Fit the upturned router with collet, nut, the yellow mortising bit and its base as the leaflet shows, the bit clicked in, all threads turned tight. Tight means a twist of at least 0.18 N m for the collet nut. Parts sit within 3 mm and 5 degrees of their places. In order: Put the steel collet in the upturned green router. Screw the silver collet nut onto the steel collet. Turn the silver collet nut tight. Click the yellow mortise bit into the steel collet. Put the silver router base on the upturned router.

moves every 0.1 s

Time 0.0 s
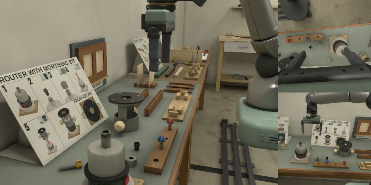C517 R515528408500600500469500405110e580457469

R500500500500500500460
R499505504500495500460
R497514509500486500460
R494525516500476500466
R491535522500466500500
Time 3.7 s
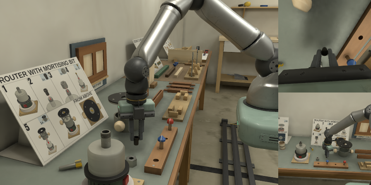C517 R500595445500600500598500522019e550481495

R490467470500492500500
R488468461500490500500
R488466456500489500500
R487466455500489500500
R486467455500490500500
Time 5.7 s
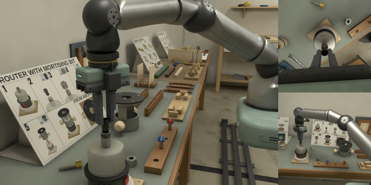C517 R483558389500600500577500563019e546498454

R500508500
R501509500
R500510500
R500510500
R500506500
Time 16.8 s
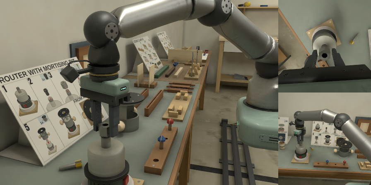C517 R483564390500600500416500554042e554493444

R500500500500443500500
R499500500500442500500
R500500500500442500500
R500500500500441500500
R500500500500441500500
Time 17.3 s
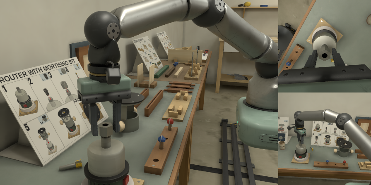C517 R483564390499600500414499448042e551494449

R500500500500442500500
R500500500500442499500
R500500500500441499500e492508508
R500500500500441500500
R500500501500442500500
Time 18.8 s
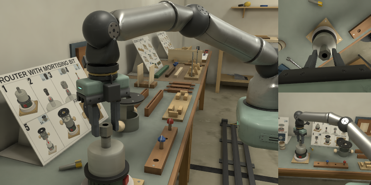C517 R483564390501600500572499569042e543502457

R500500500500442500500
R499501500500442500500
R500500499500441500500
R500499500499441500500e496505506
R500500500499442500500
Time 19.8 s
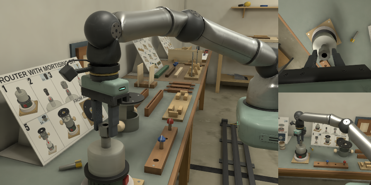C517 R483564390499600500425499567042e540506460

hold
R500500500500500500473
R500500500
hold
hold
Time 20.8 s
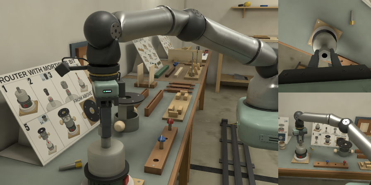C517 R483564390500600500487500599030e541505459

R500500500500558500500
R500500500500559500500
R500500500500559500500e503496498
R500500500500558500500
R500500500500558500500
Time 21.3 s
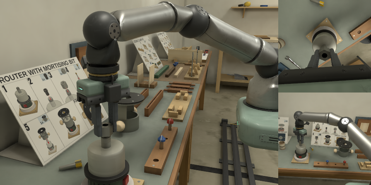C517 R483564390500600500583499555030e543502457

R500500500500559500500
R500500500500559500500
R500500500500559500500e503496498
R500500500500558500500
R500500500500558500500
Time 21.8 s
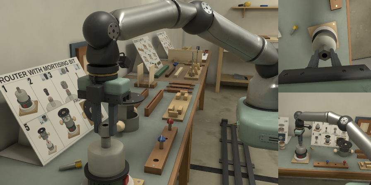C517 R483564390501600500586499449030e545499455

R500500500500559500500
R500500500500559500500
R500500500500558500500
R500500500500558500500e504496497
R500500500500559500500
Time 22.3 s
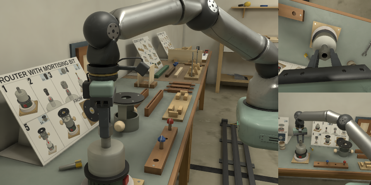C517 R483564390500600499491499400030e548496452

R500500500500559500500
R500500500500558500500
R500500500500558500500
R500500500500559500500
R500500500500559500500
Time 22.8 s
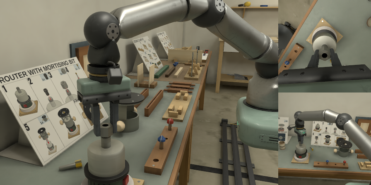C517 R483564390500600500406499465030e551494448

R500500500500558500500e504498495
R500500500500558500500
R500500500500559500500
R500500500500555500500
R500500500500534500500
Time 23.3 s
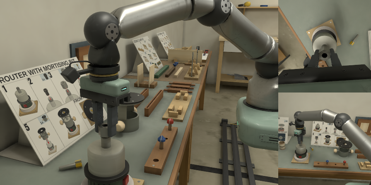C517 R483564390499600500423499564030e554493445

hold
hold
R500500500500500500500
R500500500500500500512
hold
hold
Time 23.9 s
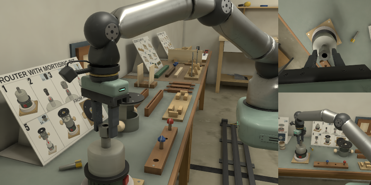C517 R483564390499600500425499567042e554493444

hold
R500500500500496500500
R500500500500475500500
R500500500500453500500
R500500500500443500500
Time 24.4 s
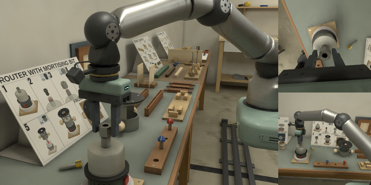C517 R483564390499600500406499535042e553493445

R500500500500442500500e492503510
R500500500500442500500
R499500501500441500500
R500500500500441500500
R500500499500442500500
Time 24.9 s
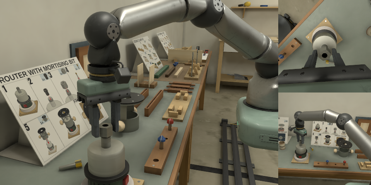C517 R483564390499600499428499431042e550494450

R500500500500442500500
R501500500500441500500
R500500500500442500500
R500500500500442500500e493507506
R500500500501441500500
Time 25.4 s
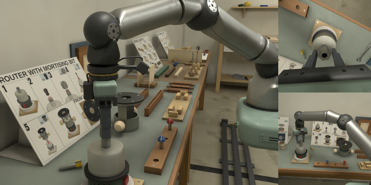C517 R483564389500600499520499402042e547497453

R500500501501441500500
R501500499500442500500
R500500500500442500500
R500500501500442500500e493507506
R500501500500441500500
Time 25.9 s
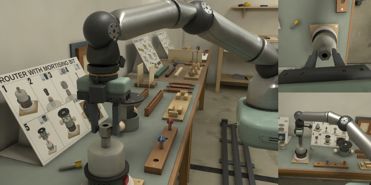C517 R483564390500600500599500486042e544500456

R500501500500441500500
R500500500500442500500
R500500500500442500500
R500500500500442500500
R500500500500441500500e495507504
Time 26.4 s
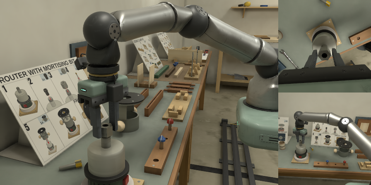C517 R483564390500600500555500583042e542503457

R500500500500441500500
R500500500500442500500
R500500499500442500500
R500500500500442500500
R500500501500445500500e496506505
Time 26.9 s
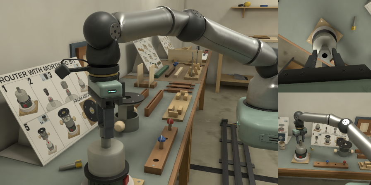C517 R483564390500600501449499586042e541505459

R500500500500466500500
R499501500500489500500
hold
hold
R500500500500500500473
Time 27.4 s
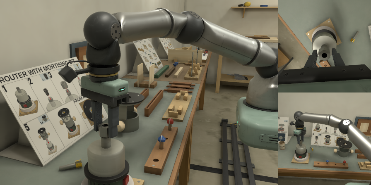C517 R483564390500600501425499567042e540507460

hold
hold
hold
R500500500500505500500
R500500500500525500500
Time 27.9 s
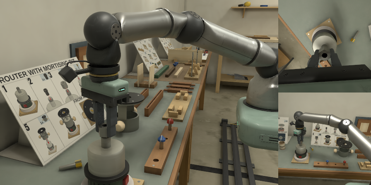C517 R483564390500600501427499569030e540507460

R500500500500547500500
R500500500500557500500
R500500500500558500500e502497499
R500500500500558500500
R500500500500558500500
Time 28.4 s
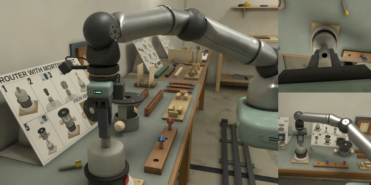C517 R483564390500600501520499598030e541504458

R500500500500559500500
R500500500500559500500
R500500500500558500500
R500500500500558500500e503495498
R500500500500558500500
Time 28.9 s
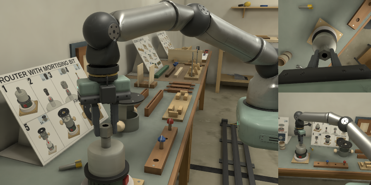C517 R483564389501600500597499524030e543501456

R500500500500559500500
R500500501500559500500
R500500501500559500500e503495497
R500500500500559500500
R500500500500558500500
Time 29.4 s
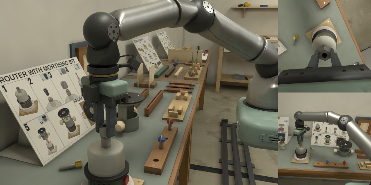C517 R483564389500600499564499423030e546498454

R500500500500558500500
R500500500500559500500
R501500500500559500500
R501500500500558500500e504496496
R500500500500558500500
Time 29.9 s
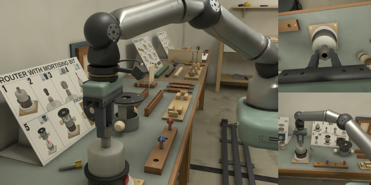C517 R483564390500600499469499405030e549495451

R500500500500559500500
R500500500500558500500
R500500500500558500500
R500500500500559500500
R500500500500559500500
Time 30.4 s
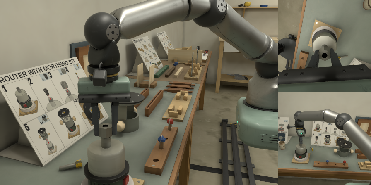C517 R483565390499600500400499498030e552493447

R500500500500558500500e504499495
R500500500500554500500
R500500500500534500500
R500500500500512500500
hold
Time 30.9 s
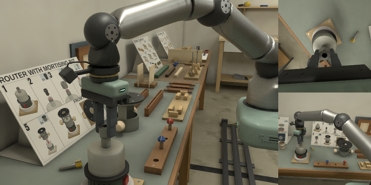C517 R483565390500600500426499567030e554493444

hold
R500500500500500500512
hold
R500500500500495500500
R500500500500475500500
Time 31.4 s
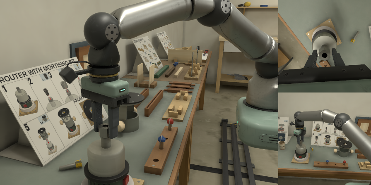C517 R483564390500600500424499565042e554493444

R500500500500453500500
R500500500500443500500
R500500500500442500500
R500500500500442500500
R500500500500441500500e492504510
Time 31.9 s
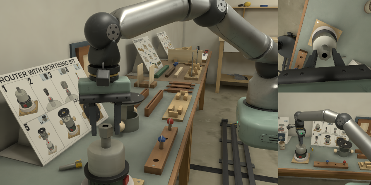C517 R483564390499600500402499480042e552493448

R500500500500441500500
R500500500500442500500
R500500500500442500500
R500501500500442500500
R500500501501442500500
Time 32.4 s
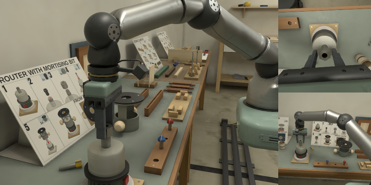C517 R483565390500600499486499401042e548496452

R500500500501441500500
R500500500500441500500
R500501500500442499500e493508507
R500500500500442500500
R499500500500442500500
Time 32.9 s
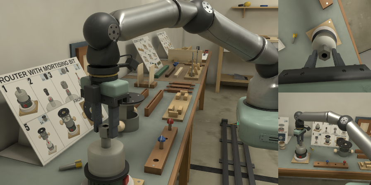C517 R483565390500600499584499445042e545499455

R501500500500442500500
R500500500500441500500
R500500501500441500500
R500500500500442500500e495508505
R500500499500442500500
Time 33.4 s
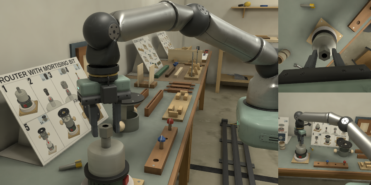C517 R483564390501600500586499551042e543502457

R499500500500441500500
R500500500500441500500
R500500500500442501500
R500500500500442501500
R501500500500441500500e495507505
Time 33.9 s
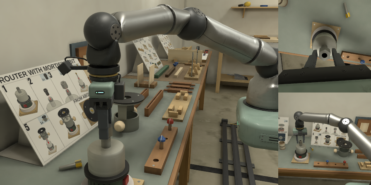C517 R483564390500600501502499600042e541504459

R500501500500441499500
R499501500500446500500
R500499499500467500500
R500500500500489500500
hold
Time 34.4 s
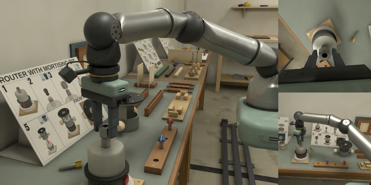C517 R483564390500600501426499567042e540507460

R500500500500500500500
hold
R500500500500500500473
hold
hold
hold
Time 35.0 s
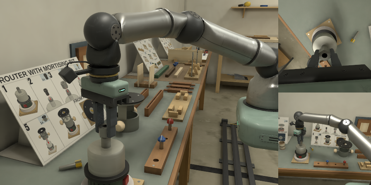C517 R483564390500600501425499567030e540507460

R500500500500504500500
R500500500500525500500
R500500500500547500500
R500500500500557500500e502497499
R500500500500558500500
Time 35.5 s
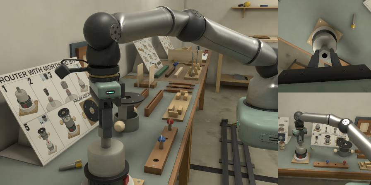C517 R483565390500600501476499597030e541505459

R500500500500558500500
R500500500500559500500
R500500500500559500500
R500500500500558500500e503496499
R500500500500558500500
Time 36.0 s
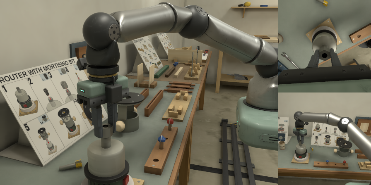C517 R483565390501600500577499564030e542503457

R500500500500559500500
R500500500500559500500
R500500500500558500500
R500500500500558500500
R500500500500559500500e504496497
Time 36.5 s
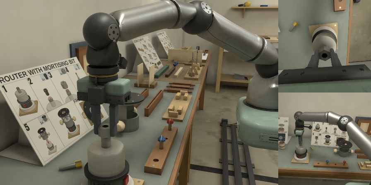C517 R483565390501600500591499458030e545499455

R500500500500559500500
R500500500500559500500
R500500500500558500500
R500500500500558500500
R500500500500559500500e504496496
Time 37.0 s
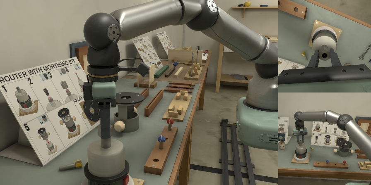C517 R483565390500600499513499401030e548496452

R500500500500559500500
R500500500500559500500
R500500500500559500500
R500500500500558500500
R500500500500558500500
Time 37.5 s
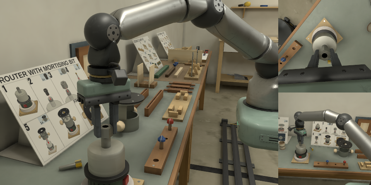C517 R483565390499600500411499455030e551494449

R500500500500559500500e504498495
R500500500500555500500
R500500500500533500500
R500500500500511500500
hold
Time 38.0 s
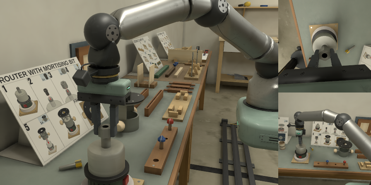C517 R483565390499600500404499528030e552493446

hold
R500500500500500500512
hold
hold
hold
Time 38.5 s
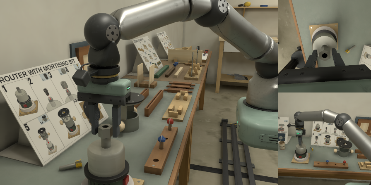C517 R483565389499600500404499528042e552493446

R500500500500497500500
R500500500500481500500
R500500500500463500500
R500500501500456500500
R500500500500455500500
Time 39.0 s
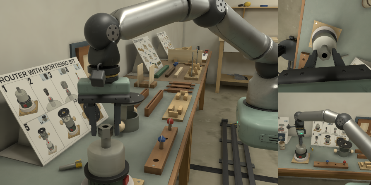C517 R483565390499600500400499491042e551494448

R500500500500454500500
R500500500500457500500
R500500500500474500500
hold
hold
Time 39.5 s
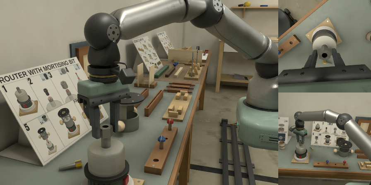C517 R483565390499600500428499431042e550494450

hold
R500500500500500500473
hold
hold
hold
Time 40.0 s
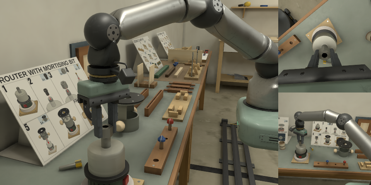C517 R483565390499600500428499431030e550494450

R500500500500512500500
R500501500500533500500
R500501500500547500500e502499496
R500501500500550500500
R500501500500539500500
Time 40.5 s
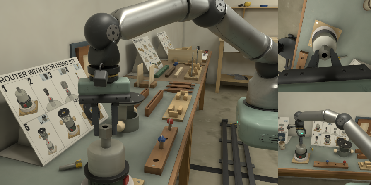C517 R483565390499600500400499492030e551494448

R500500500500519500500
R500500500500506500500
hold
hold
R500500500500502500514
hold
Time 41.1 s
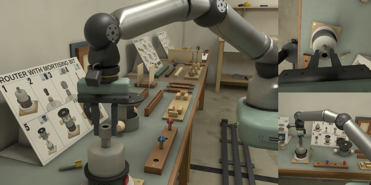C517 R483565390499600500400499501030e552493447

hold
hold
hold
hold
R500487502
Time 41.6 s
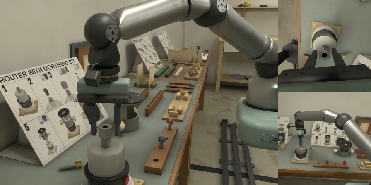C517 R483564390500600500400500503044e552493447

R500475506500497500497
R498480519500483502500
R494495531500469504500
R488509533500463504500
R484519527500462504500
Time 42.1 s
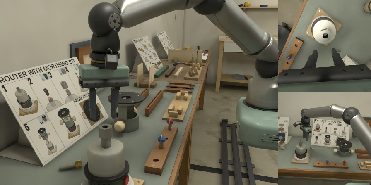C517 R479560402494600498410494457041e553485457

R481526522502460505500e487506522
R479528520503457506500
R476532518503456506500
R475535519504456507500
R474536520505456507500
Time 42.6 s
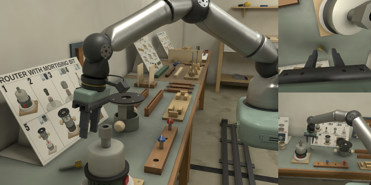C517 R467578413485599496472492404041e545491467

R475534519506457507500
R478531516506462507500
R483527512505468506500
R489525508503481503500
R494523505501494501500
